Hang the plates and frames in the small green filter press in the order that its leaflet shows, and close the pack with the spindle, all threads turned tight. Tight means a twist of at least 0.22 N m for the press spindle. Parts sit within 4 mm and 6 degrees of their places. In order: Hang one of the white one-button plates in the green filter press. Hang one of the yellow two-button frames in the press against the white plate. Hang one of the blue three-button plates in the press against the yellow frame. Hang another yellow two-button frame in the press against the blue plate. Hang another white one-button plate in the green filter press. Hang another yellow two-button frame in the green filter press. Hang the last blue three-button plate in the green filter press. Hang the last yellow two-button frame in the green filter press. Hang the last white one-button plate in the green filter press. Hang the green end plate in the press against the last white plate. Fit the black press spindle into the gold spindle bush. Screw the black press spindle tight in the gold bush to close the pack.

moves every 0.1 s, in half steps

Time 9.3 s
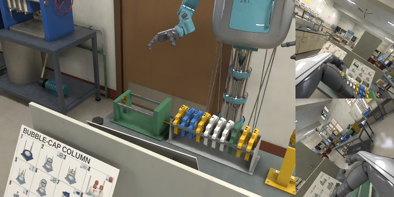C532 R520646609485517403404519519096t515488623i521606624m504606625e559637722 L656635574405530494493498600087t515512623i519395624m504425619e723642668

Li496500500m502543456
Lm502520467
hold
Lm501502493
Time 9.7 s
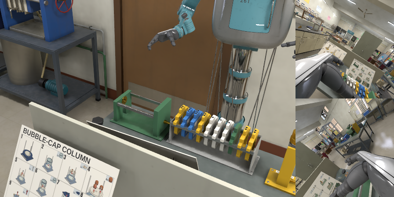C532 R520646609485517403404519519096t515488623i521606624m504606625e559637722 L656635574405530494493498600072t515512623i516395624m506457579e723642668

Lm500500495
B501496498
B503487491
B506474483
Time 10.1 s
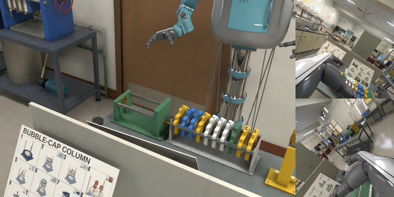C532 R516646611483517403404519520096t515488623i521606624m504606625e558637723 L652635574405530496495498600072t515512623i516395624m506456574e720642667

B509461475
B512452469
B513445465
B513441463
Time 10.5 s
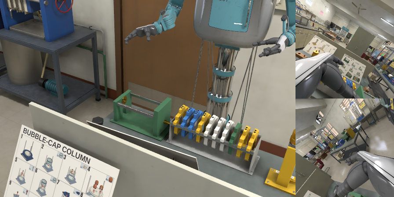C532 R487646626473517405406519530096t515488623i521606624m504606625e542637732 L618635576405530505505498600072t515512623i516395624m506456574e698642662

B513441462
B513444463
B512450467
B510458473
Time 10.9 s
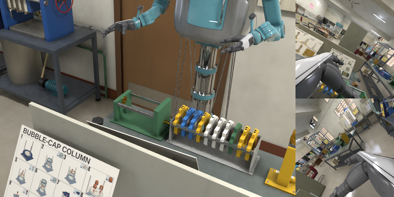C532 R460647644464517408410519539096t515488623i521606624m504606625e523637746 L586634581406530514514498599072t515512623i516395624m506456574e671642658

B507469480
B504481487
hold
hold
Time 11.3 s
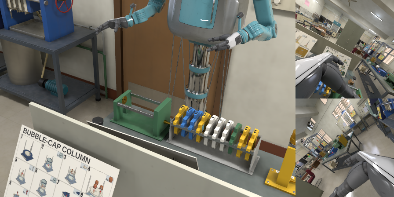C532 R449647653460517410411519542096t515488623i521606624m504606625e516637752 L572634585406530518519498598072t515512623i516395624m506456574e660642658

hold
hold
hold
hold
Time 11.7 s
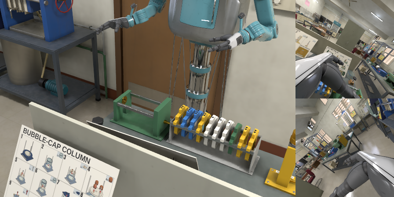C532 R450646652460517410411519543096t515488623i521606624m504606625e517637751 L573634584406530518518498598072t515512623i516395624m506456574e661642658

hold
hold
hold
hold
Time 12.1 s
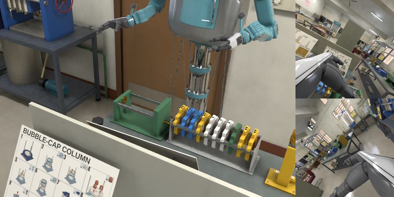C532 R450646652460517410411519543096t515488623i521606624m504606625e517637751 L573635584406530518518498598072t515512623i516395624m506456574e661642658

R496500489509490510500 L501506483497502492500t500497501i500508502
R491500476517478522500 L502512464493506486500t500491501i500514501
R487502468522470529500 L502520449490510478500t500489501i500516501
R486502466525468533500 L502524440486510472500t500489501i500512500
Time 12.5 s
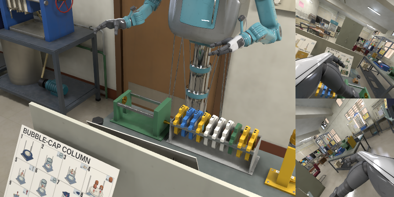C532 R449647648470522407405503531096t515488623i521606624m504606625e510635752 L574637578410540521522500597057t515504624i516408625m506456574e662642648

R485502463527466533500 L502524434485510470500t500489500i500511500
R485500463527466533500 L502522434485510470500t500488500i500505500
R487500464527466533500 L502524434486510472500t500489500i500505500
R487500464527466533500 L502524434486510472500t500497500i500505500
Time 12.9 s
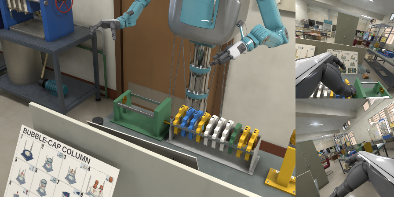C532 R447648639488537408404471501096t515488623i521606624m504606625e496629752 L575644562425562522532505595038t515490625i516418625m506456574e663640630

R488500462527466533500 L502524435485510470500t501485499i501519498m500500498
R488500462525466533500 L502524435485510470500t500498500i500501500m500501500
R488498462525466533500 L502526435486512472500t500489499i500507499m500500499
R488498462527466533500 L503526436486512472500t499504500i499490501m500500501
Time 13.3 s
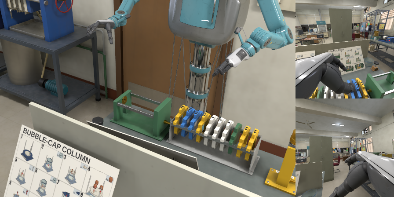C532 R444648631499552415418451471096t515488623i521606624m504606625e483622748 L576650548442579520541507591026t515482624i516426625m506457573e661635615

R489500460527466533500 L502524435485510470500
R489500460527466533500 L501524437484510471500
R489498460527466533500 L501520448488508477500
R488498462527466533500 L501514463492506483500
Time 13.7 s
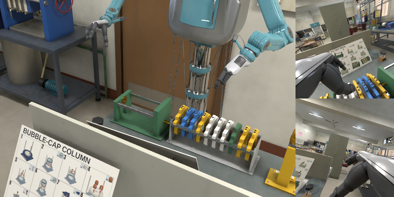C532 R442649623504569427443442442096t515488623i521606624m504606625e471612741 L577655536459590516549507587034t515487624i515419626m506457574e656630603

R490500463527466533500 L502506481495502491500
R491500461525466533500 L501502494497500497500
R491500461525466533500
R491500461527466533500
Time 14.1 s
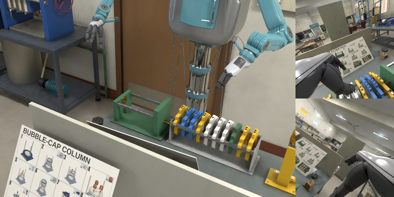C532 R440650615502582442474445421096t515488623i521606624m504606625e461603730 L577656534462591514550507586034t515487624i515419626m506457574e655629601

R491498466524470530500
R492498473518476523500
R497500486512486514500
hold
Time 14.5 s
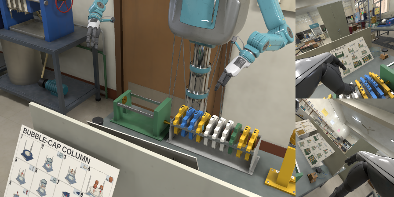C532 R439650611497588452494452412096t515488623i521606624m504606625e457596720 L577656534462591514550507587034t515487624i515419626m506457574e655629601

hold
hold
R501500498
hold
R501500498
R501500498
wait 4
R500498500
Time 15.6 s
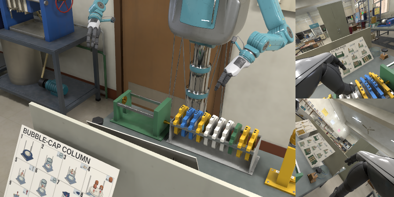C532 R439650611497588452494452412096t515488623i521606624m504606625e457595720 L577656534462591514550507587034t515487624i515419626m506457574e655629601

Re496494498 Le498508499
hold
Re496498500 L500498500e499512497
Re495498502 Le502512494
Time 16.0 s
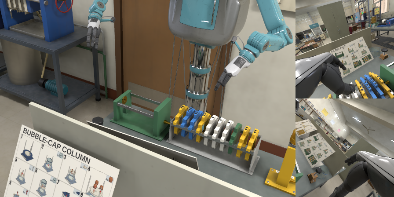C532 R439650611497588452494452412096t515488623i521606624m504606625e456595720 L577656534462591514550507587034t515487624i515419626m506457574e654630601

Re495500502 Le503516493
Re495500502 Le501516492
Re495500502 Le501518492
R500498500e495500502 Le501518492
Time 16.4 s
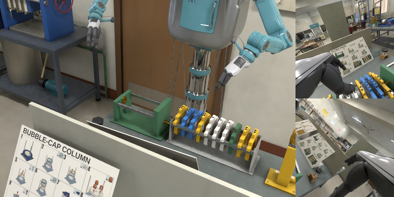C532 R439650611497588452494452412096t515488623i521606624m504606625e455595720 L577656534462591514550507587034t515487624i515419626m506457574e655634600

Re495502502 Le502520490
Re495502502 Le501522487
Re495504502 Le501526487
Re495504502 Le499526487
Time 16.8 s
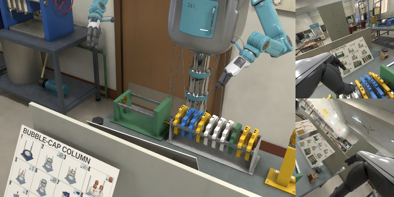C532 R439650611497588452494452412096t515488623i521606624m504606625e454595721 L577656534462591514550507587034t515487624i515419626m506457574e655639597

Re497506503 Le500526485
Re497508503 Le499526482
Re498510504 L500498500e499528482
Re498512506 Le497528481
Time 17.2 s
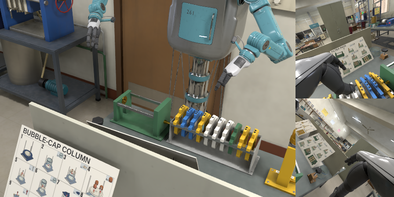C532 R439650611497588452494452412096t515488623i521606624m504606625e453597722 L577656534462591514550507587034t515487624i515419626m506457574e655645594

R500498500e499516506 Le497528481
Re499520506 Le497528481
Re499524506 Le495528481
Re499528508 Le495526481
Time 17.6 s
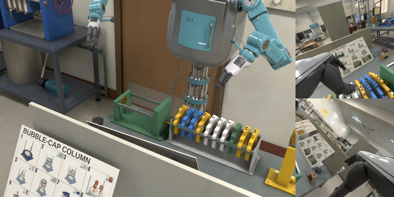C532 R439650611497588452494452412096t515488623i521606624m504606625e453601723 L577656534462591514549507587034t515487624i515419626m506457574e654651590

Re499530508 Le495524481
Re499530506 Le495524481
Re499532506 Le493524480
Re499534506 Le493524480
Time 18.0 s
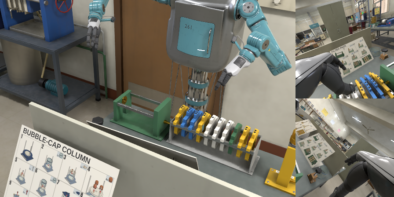C532 R439650611497588452494452412096t515488623i521606624m504606625e453608724 L577656534462591514550507587034t515487624i515419626m506457574e653656586

Re499534506 Le493524480
Re498536504 Le492524479
Re498536504 Le492522479
Re499534502 Le492522479
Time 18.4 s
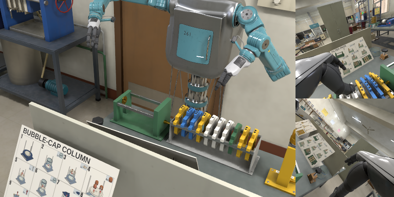C532 R439650611497588452494452412096t515488623i521606624m504606625e452615725 L577656534462591514550507587034t515487624i515419626m506457574e652661582

Re497536501 Le492522479
Re497536501 Le492522479
Re498536499 Le490520478
Re496536498 Le490520478
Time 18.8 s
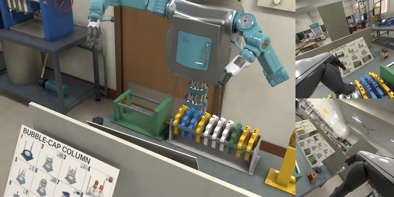C532 R439649611497588452494452412096t515488623i521606624m504606625e452623726 L577656534462591514550507587034t515487624i515419626m506457574e650666577

Re496536498 Le490520478
Re497534497 Le488520477
R500502500e497536497 Le488520477
R500502500e495536496 Le488518477
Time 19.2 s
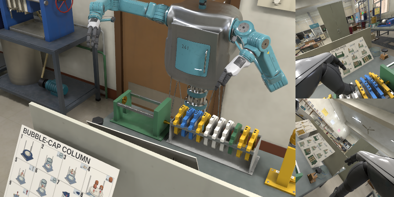C532 R439650611497588452494452412096t515488623i521606624m504606625e451630725 L577656534462591514550507587034t515487624i515419626m506457574e647670572

Re495530496 Le489516480
Re497524497 L500502500e491512485
Re497520497 Le494510489
Re497516497 Le494508489
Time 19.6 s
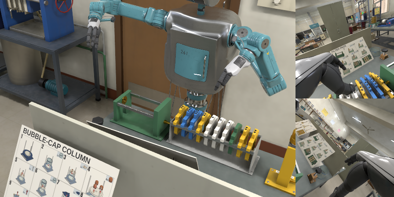C532 R439650611497588452494452412096t515488623i521606624m504606625e450636724 L577656535462591514550507587034t515487624i515419626m506457574e646672569

hold
Re497512497 Le494506493
R500502500 L500502500
Re499510497 Le496506494
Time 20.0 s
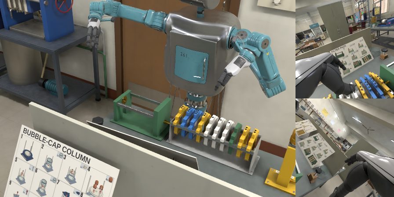C532 R439650611497588452494452412096t515488623i521606624m504606625e450638723 L577656535462591514550507587034t515487624i515419626m506457574e645674567

hold
hold
hold
hold
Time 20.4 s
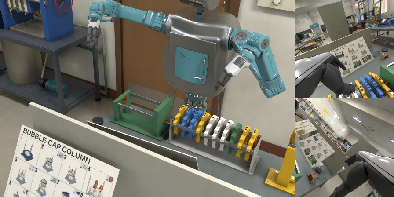C532 R439650611497588452494452412096t515488623i521606624m504606625e450639723 L577656535462591514550507587034t515487624i515419626m506457574e644674567

hold
L499522497e518506508
L498546495e536516518
L497576492e538534527
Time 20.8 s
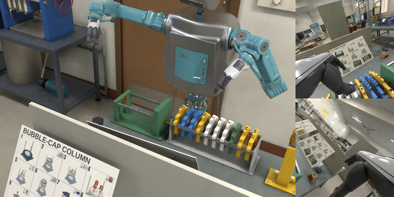C532 R439650611497588452494452412096t515488623i521606624m504606625e450639723 L577661534462591514550507587034t515487624i515419626m506457574e648675568

L496594489
L496602489502502501500
L497598492
L498588495
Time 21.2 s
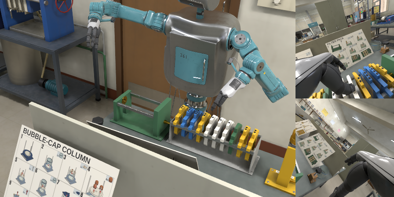C532 R439650611497588452494452412096t515488623i521606624m504606625e450639723 L576681532462591516550507586034t515487624i515419626m506457574e654686576

L497576497
L499562497
L500546500
L500524500
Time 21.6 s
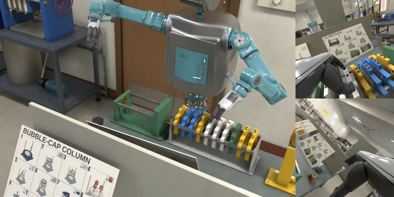C532 R439650611497588452494452412096t515488623i521606624m504606625e450639723 L576695531462591516550507586034t515487624i515419626m506457574e656692581

L500508500
hold
hold
Lt500496500i500503500
Lt500494500i500505500
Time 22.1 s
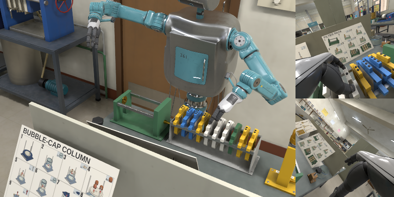C532 R439650611497588452494452412096t515488623i521606624m504606625e450639723 L576696531462591515550507586033t515486624i515420626m506457574e656692582

hold
Lt500495500i500506500
Lt500496500i500501500
hold
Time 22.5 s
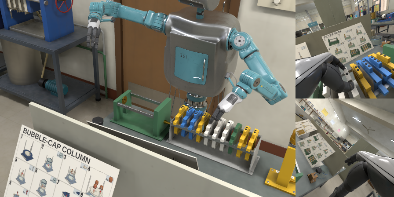C532 R439650611497588452494452412096t515488623i521606624m504606625e450639723 L576695531462591515550507586026t515480625i515423626m506457574e656692582

Li500505499
Lt501494499i501510498m500500498
Lt501490498i501514498m500500497
Lt501489498m500500497
L500496500t500488498m500500497
L500474500i501512498m500500497
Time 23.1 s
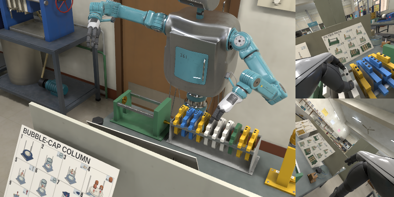C532 R439650611497588452494452412096t515488623i521606624m504606625e450639723 L576695531462591516550506586024t515480624i515426626m506456570e656692582

L500446500t501488498m500500497
L500416500m500500497
L500394500
L500384500m500500497
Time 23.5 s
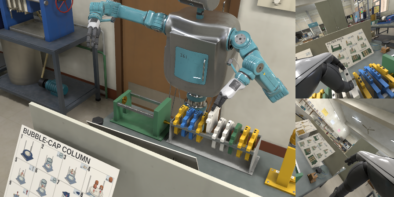C532 R439650611497588452494452412096t515488623i521606624m504606625e450639723 L576676531462591515550507586024t515480624i515426625m506456567e653685575

L497386503
L477400514m500500497
L454418526
L427452543e442466473
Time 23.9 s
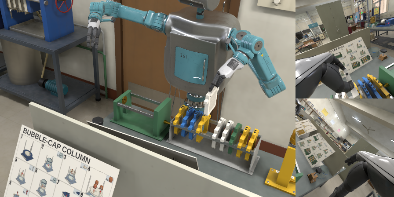C532 R439650611497588452494452412096t515488623i521606624m504606625e450639723 L569657535462591515550506586024t515480624i515426625m506456564e644673566

L409482555m500499499e445478481
L403498558e437488484
L401500558
L400500560
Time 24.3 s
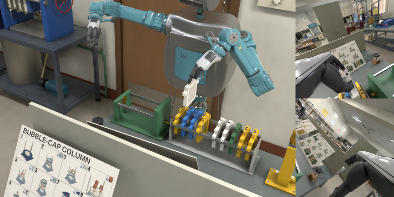C532 R439650611497588452494452412096t515488623i521606624m504606625e450639723 L548656547462591515550506586024t515480624i515426625m506455563e629669562

L400498560e422482495
L402498560e427472497
L403502558e425478503
L407514554
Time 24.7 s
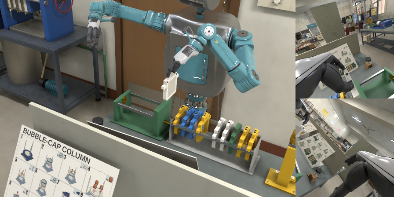C532 R439650611497588452494452412096t515488623i521606624m504606625e450639723 L527656560462591515550506586024t515480624i515426625m506455563e612664561

L418528550
L447540532
L478542515
L496528505
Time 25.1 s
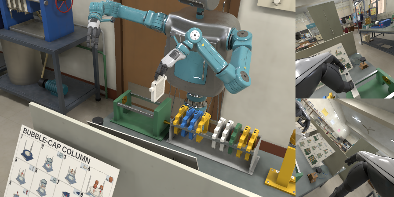C532 R439650611497588452494452412096t515488623i521606624m504606625e450639723 L517664566462591515550506586024t515480624i515426625m506455563e603668564

hold
hold
hold
hold
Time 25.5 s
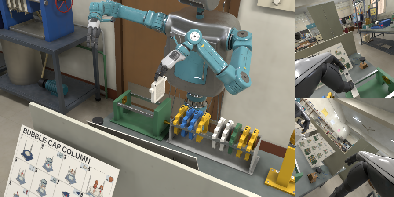C532 R439650611497588452494452412096t515488623i521606624m504606625e450639723 L517665566462591515550507586024t515480624i515426625m506455563e604669564

hold
L501516498
L502536496
L503558497
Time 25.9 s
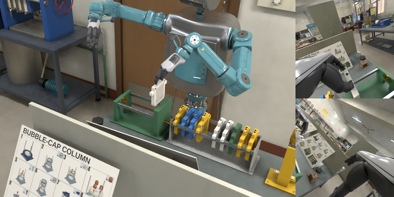C532 R439650611497588452494452412096t515488623i521606624m504606625e450639723 L518670565462591515550507586024t515480624i515426625m506455563e605671564

L505576498
L506586496
L506584496
L506570496e532534512
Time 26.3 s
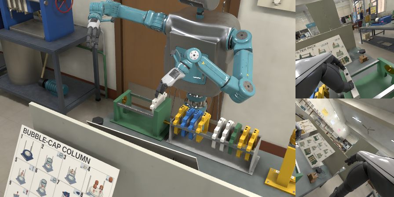C532 R439650611497588452494452412096t515488623i521606624m504606625e450639723 L519688564462591516550506586024t515480624i515426625m506455563e612682567

L503554497e525524508
L503538497e517516505
L503528499
hold
